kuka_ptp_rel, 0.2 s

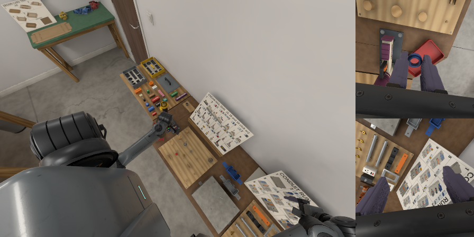R joints 19 10 9 93 16 -114 21, 511 -392 389, 0 0 -100, 74 67 0, 94. L joints -20 -3 7 110 23 -90 61, 301 312 219, 0 0 -100, -100 -2 0, 24. Torso joints 746. Base. Camera 195 48 1054, 24 33 -91, 81 -59 0

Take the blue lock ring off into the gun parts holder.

L: PTP_REL {A1 -2.91, A2 -0.83, A3 -5.17, A4 -2.49, A5 1.58, A6 5.88, A7 2.95}
L: GRIP(14.9)
